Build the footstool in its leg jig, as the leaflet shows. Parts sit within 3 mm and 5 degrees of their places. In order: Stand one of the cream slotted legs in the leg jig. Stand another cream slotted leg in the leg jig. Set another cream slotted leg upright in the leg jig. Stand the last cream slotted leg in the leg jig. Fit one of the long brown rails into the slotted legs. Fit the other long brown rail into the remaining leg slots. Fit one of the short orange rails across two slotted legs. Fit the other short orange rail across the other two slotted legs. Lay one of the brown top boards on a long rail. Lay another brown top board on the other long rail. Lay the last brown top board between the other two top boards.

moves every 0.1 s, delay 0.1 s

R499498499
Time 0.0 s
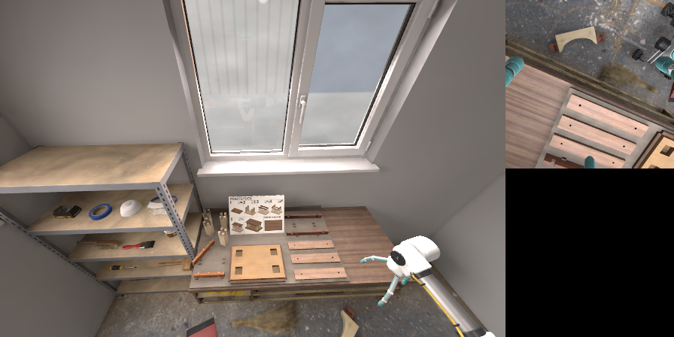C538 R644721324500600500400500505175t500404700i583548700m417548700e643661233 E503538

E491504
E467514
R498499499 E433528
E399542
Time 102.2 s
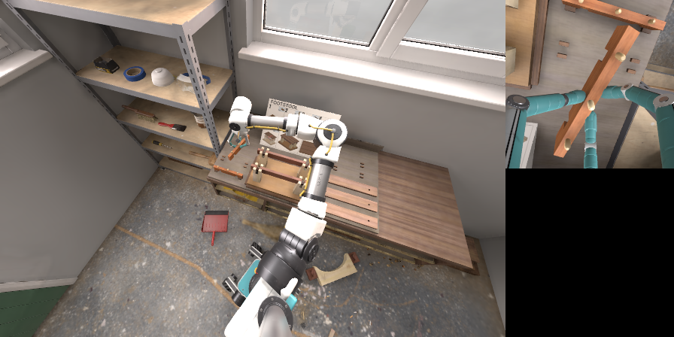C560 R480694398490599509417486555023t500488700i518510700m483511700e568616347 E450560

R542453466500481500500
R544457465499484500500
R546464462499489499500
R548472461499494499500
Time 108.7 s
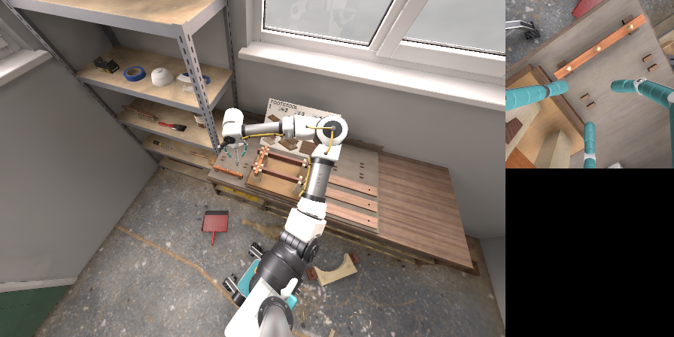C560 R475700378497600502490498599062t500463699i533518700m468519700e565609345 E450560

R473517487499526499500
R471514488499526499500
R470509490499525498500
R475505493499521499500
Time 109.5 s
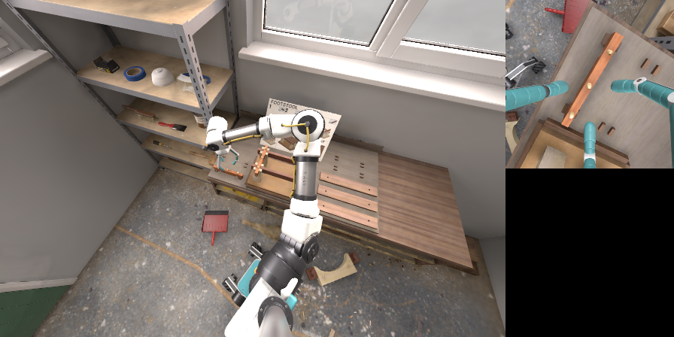C560 R462707373501600500533500594062t500463699i533518700m468519700e545603344 E450560

hold
R501501499
R501511499
R502524500
R502537499500500501500
R502543499
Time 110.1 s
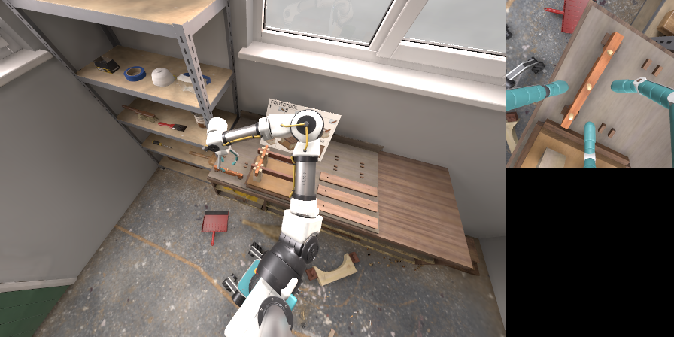C560 R462709373501600500533500594062t500463699i533518700m468519700e545603345 E450560

R501540499
R501532499e490518511
R500520499e493517510
Re495512507
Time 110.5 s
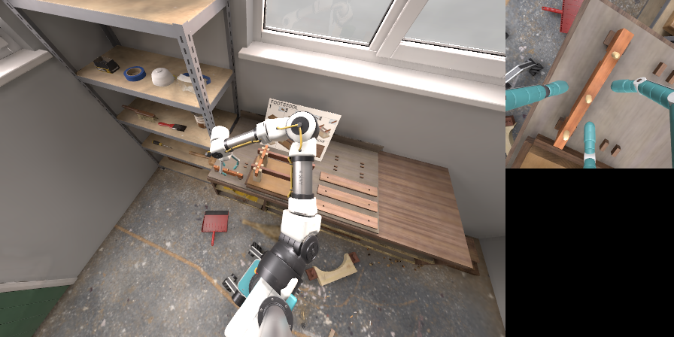C560 R462722373500600500533500594062t500463699i533518700m468519700e542608348 E450560

hold
hold
hold
Rt500514502i485492500m515491500
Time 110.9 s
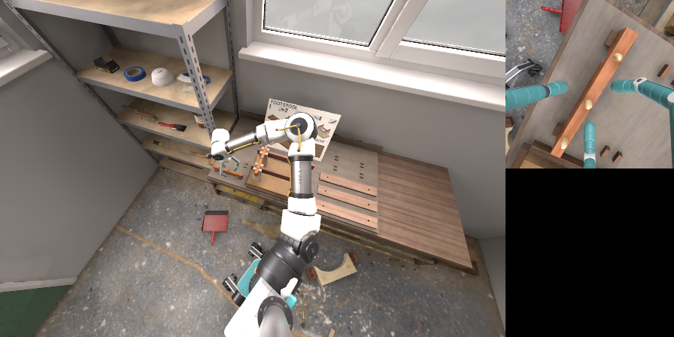C560 R462725373500600500533500594062t500463699i533518700m468519700e542610349 E450560

hold
Rt500515501
Rt500515499
hold
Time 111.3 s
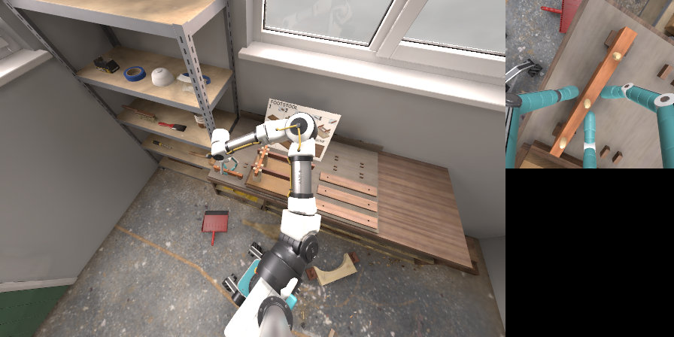C560 R462725373500600500533500594029t500479701i518510700m482510700e542610349 E450560

hold
Rt500507498i499499500m501499499
Rt500509497i499497500m502498499
Rt500511495i498496499m502496498
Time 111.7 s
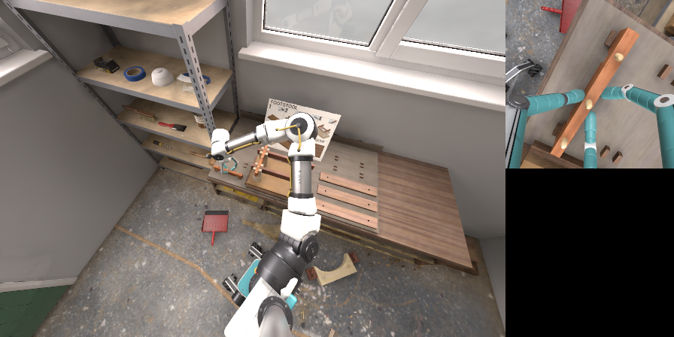C560 R462725373500600500533500594024t500487700i518512700m482512700e543610349 E450560

Rt500512495i498494499m502494498
Rt500512496i497492498m502492498
Ri497489497m503489498
hold
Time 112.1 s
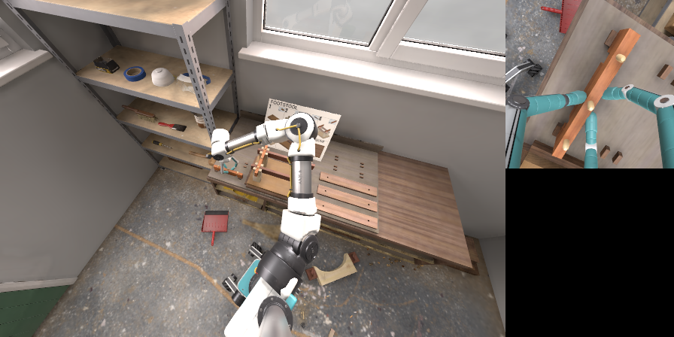C560 R462725373500600500533500594023t500489699i517512700m482512699e543610349 E450560

hold
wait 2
R501500500
hold
hold
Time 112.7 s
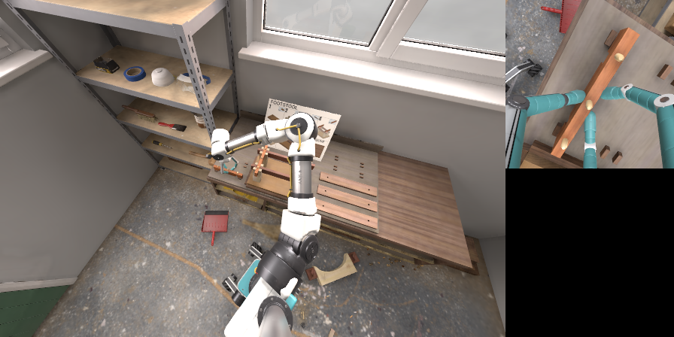C560 R462725374500600500533500594022t500488700i517511699m482511699e543610349 E450560

R502499499
hold
hold
R501499499
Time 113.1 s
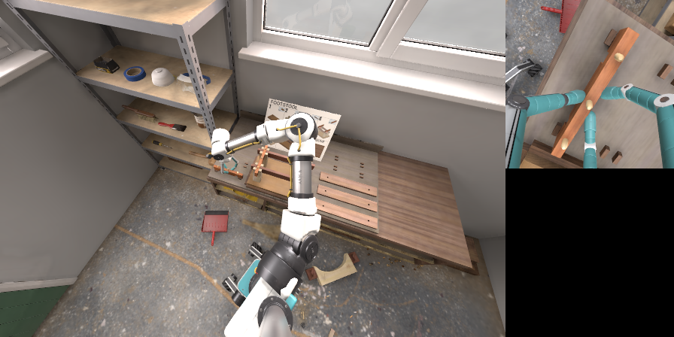C560 R462725374500600500533500594022t500488700i517511699m483511699e543611349 E450560

R501494499
R500485499501499500500
R502472499501496500500
R504458500501491500500
R508446501500485500500
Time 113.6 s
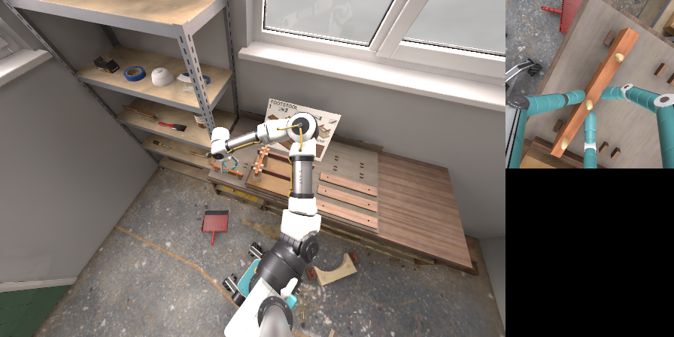C560 R462721374500600500532500595022t500488700i517511699m482511699e544609348 E450560

R512436502500480500500
R518431502500477500500
R523429502500476500500
R529430501500476500500
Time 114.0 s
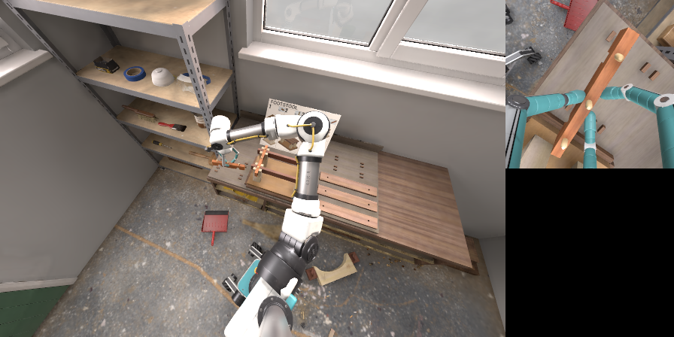C560 R465703374499600500514500599022t500488700i517511699m482511699e552606346 E450560

R535432500500476499500
R542438497500476499500
R550446494500476499500
R558457490500476499500e547520494
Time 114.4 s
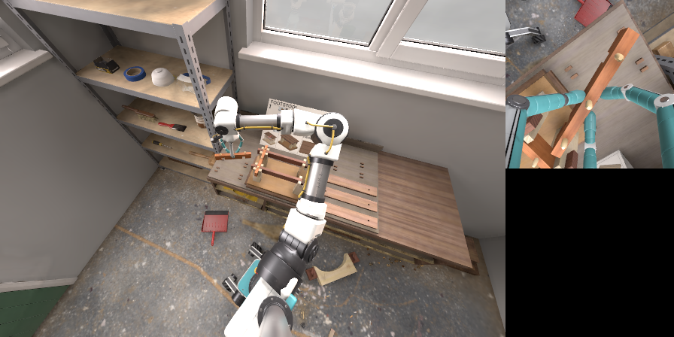C560 R475682375499600500487499599022t500488700i517511699m482511699e564604342 E450560

R566469487500476499500
R570482484500477499500
R572492483500477499500e553553496
R564500483500479499500e544552496
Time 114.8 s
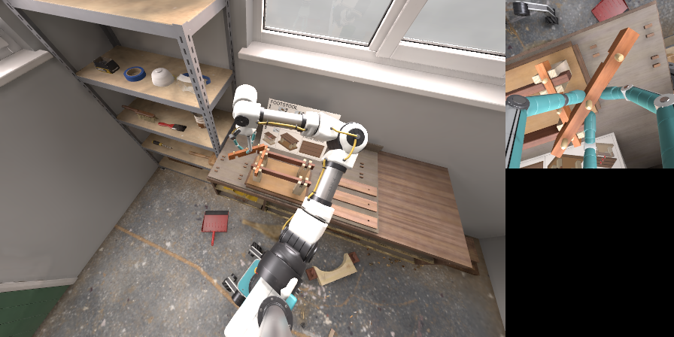C560 R494670372499600501461499592022t500488700i517511699m482511699e582614340 E450560

R548503486500484499500
R532504489500489499500
R521503492500493499500
R518503493500494499500
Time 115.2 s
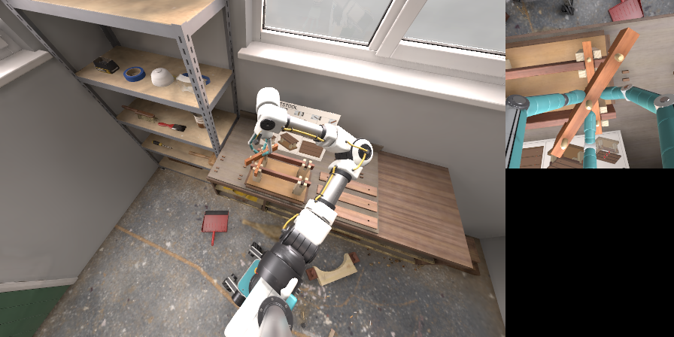C560 R510670368498600501444498583022t500488700i517511699m482511699e594631339 E450560

R518502493500494499500e505519501
R518502493500494499500e507514498
R518502493500494499500e509505494
R519502493500494499500e515498488
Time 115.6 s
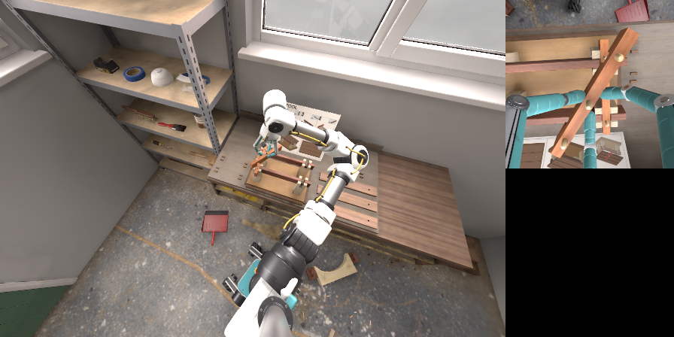C560 R516671366499600501438499579022t500488700i517511699m482511699e596640340 E450560

R521503492500493499500e516492485
R523503492500493499500
R524503492500493500500
R525504492500493500500
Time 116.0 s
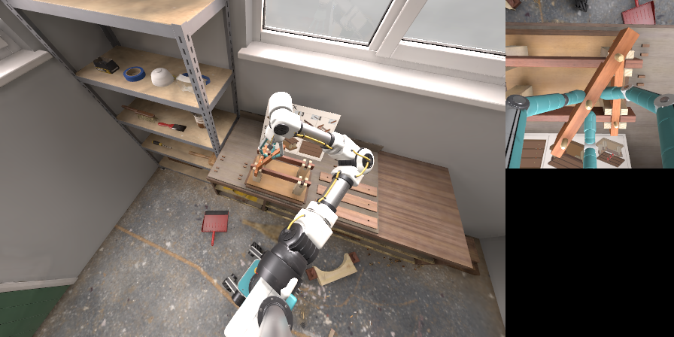C560 R522672365499600500433499574022t500488700i517511699m482511699e601639335 E450560

R523504492500493500500
R524504492500492500500e520481471
R536505489500488500500e526470454
R552507486501483500500e532461433
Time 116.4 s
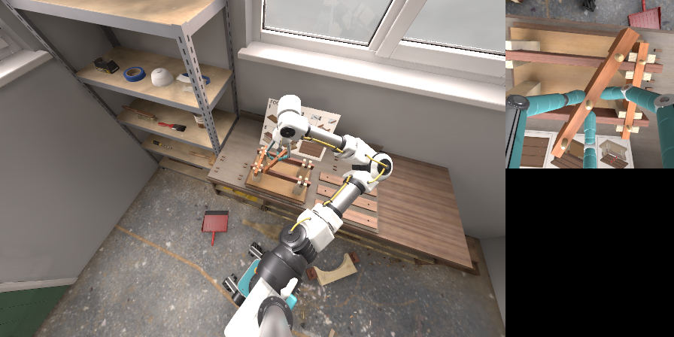C560 R529673363499600500427499568022t500488700i517511699m482511699e609633326 E450560

R566507482501479500500e535470425
R572507481501477500500e533487429
R568506483500478500500
R562506486500480500500
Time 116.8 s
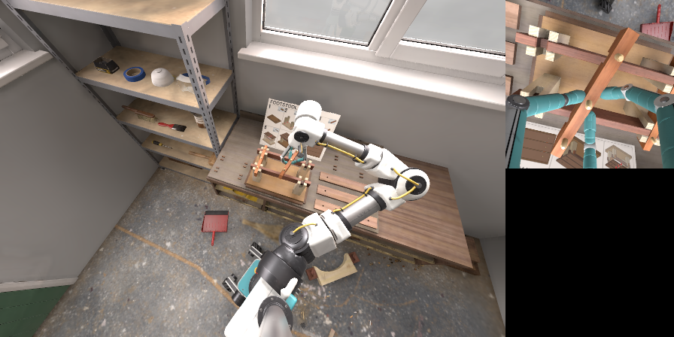C560 R547675359499600501415499552022t500488700i517511699m482511699e620623303 E450560

R548508489500484500500
R533511492500488499500
R518510495
R508506497
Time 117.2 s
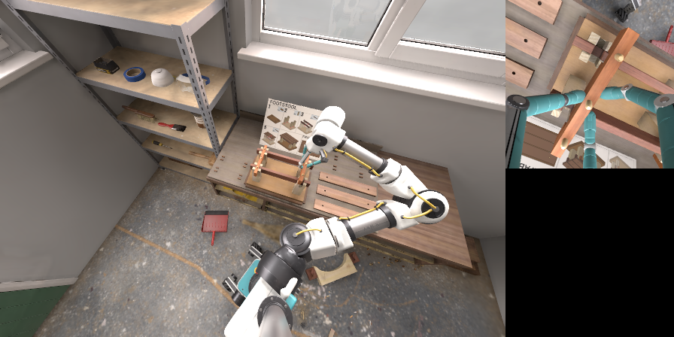C560 R564678356498600501406498535022t500488700i517511699m482511699e627627289 E450560

hold
hold
R500499498
hold
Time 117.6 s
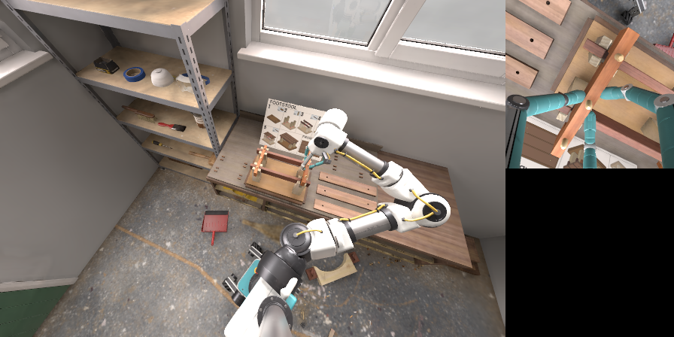C560 R566680356499600500405499532022t500488700i517511699m482511699e627627287 E450560

hold
hold
R499499498
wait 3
R500500498
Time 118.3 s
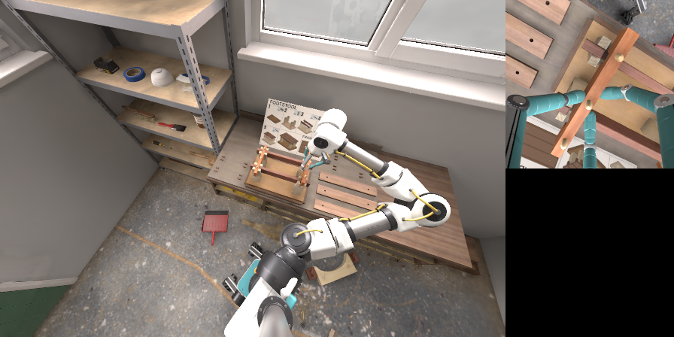C560 R566680355499600500405499532022t500488700i517511699m482511699e627627287 E450560

R500502497499500499500
R500506497
R500509498
R500511498
R500511498
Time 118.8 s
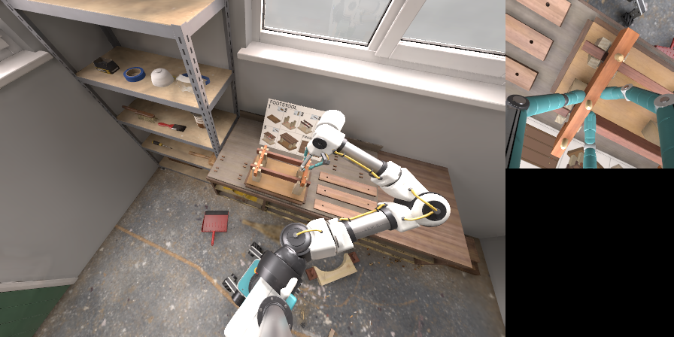C560 R566682355500600499405500532022t500488700i517511699m482511699e627627288 E450560

R500513498
R500515498
R500516499
R500517499
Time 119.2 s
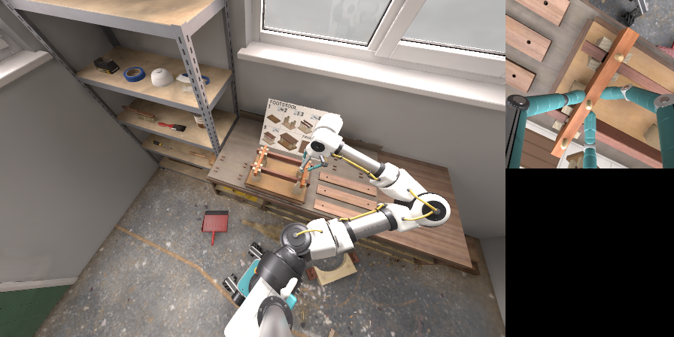C560 R566686355500600499405501532022t500488700i517511699m482511699e627628287 E450560

R500517499
R500516498e501506503
R500512498
hold
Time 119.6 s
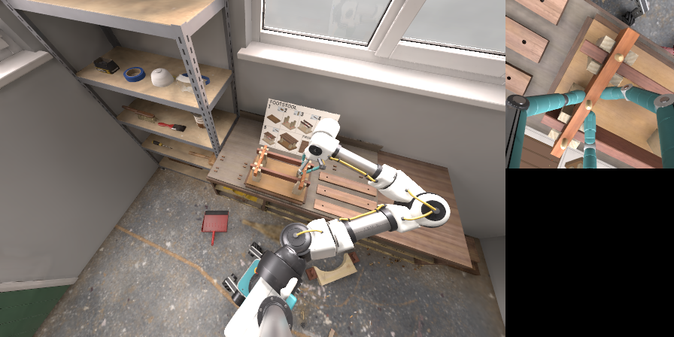C560 R566692355500600499405501532022t500488700i517511699m482510699e628628287 E450560

hold
hold
hold
Rt500487500i505503500m495503500
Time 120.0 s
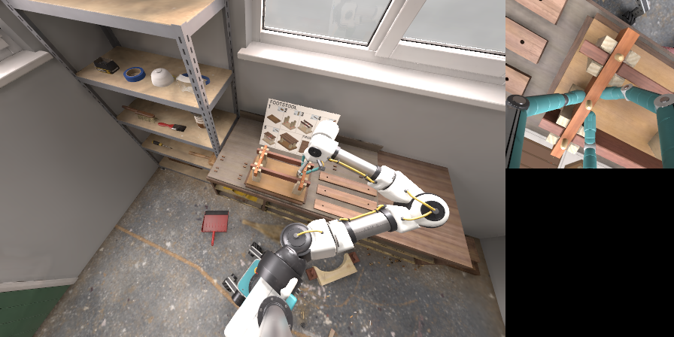C560 R566693355500600499405500532022t500488700i517511699m482511699e628629287 E450560

Rt500489498i509505500m491505500
Rt500490497i512507500m488507500
Rt500489499i510506500m490506500
Rt500493502i510505502m490505502
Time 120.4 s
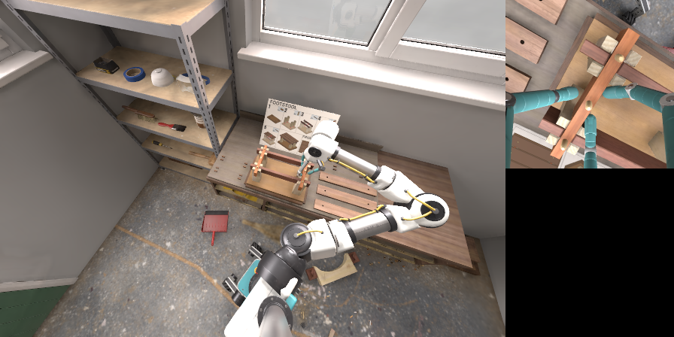C560 R566693355500600499405500532037t500476697i521514698m478514698e628629287 E450560

Rt500497502i509502503m491502503
Ri508500504m492500504
Ri506497504m494497504
Ri506495504m494495504
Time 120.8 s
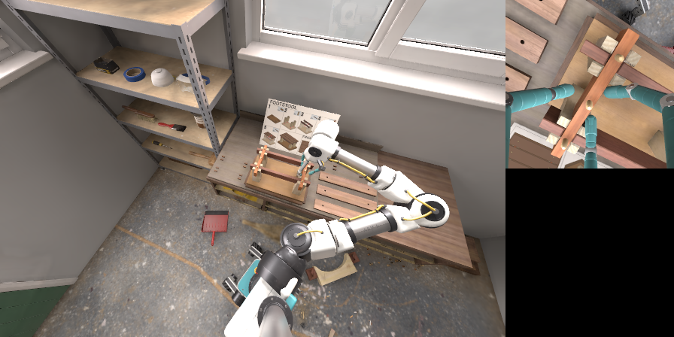C560 R566693355500600500405500533041t500471699i522514699m478514700e628629287 E450560

Ri505495502m495495502
Rm496496500
Ri505499498m497498497
Ri504501496m496501496
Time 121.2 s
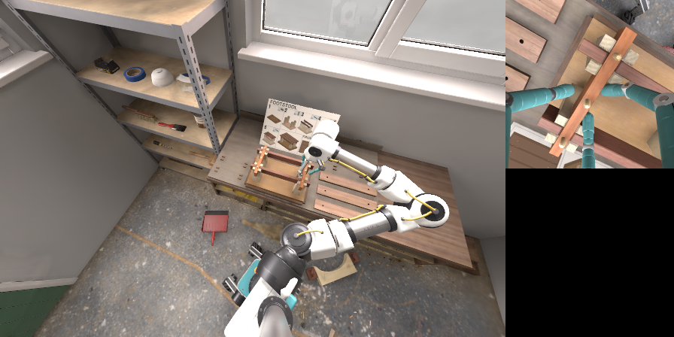C560 R566693355500600500405500532038t500471699i521510701m478510701e628629287 E450560

Ri505504496m495505496
R501496498i505506497m496507497
R501489498i504507500m496508500
R500480499i503506503m498506504
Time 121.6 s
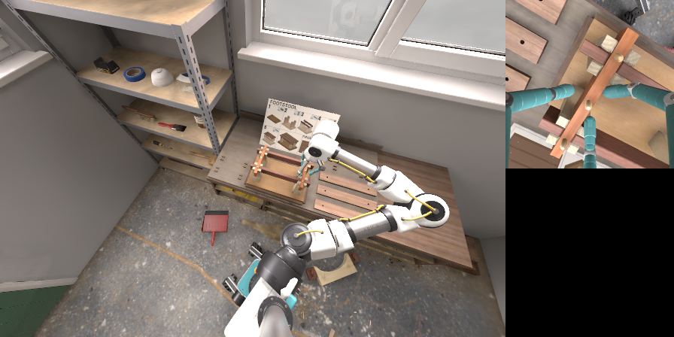C560 R566693355500600499405500532042t500471699i523514696m477515696e628629287 E450560

R500471499i497500504m505498504
R500466499t500501500i498497503m502496503
R500465498i498496501m501495501
R500471498t500502500m498498500
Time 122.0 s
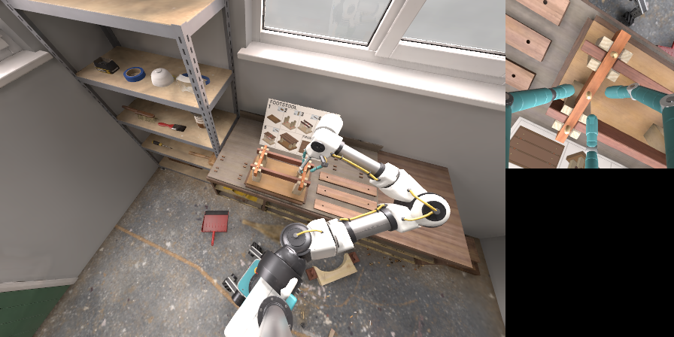C560 R566684355500600500405500532041t500472699i522515700m478515700e628628287 E450560

R500481498
hold
Ri500499500
hold
